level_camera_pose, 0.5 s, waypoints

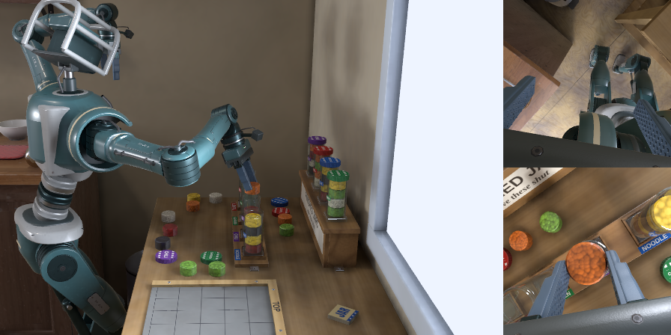R 8 582 1650, 37 92 -10, -29 2 -96, 42. L -487 347 2110, 0 100 0, 52 0 -85, 110. Base. Camera 761, 1 31 95, 100 -2 0
R502646662537592490471502404042 L378587777500600500552500415110 B500500500

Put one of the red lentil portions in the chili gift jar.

R502651662537592490471501404040
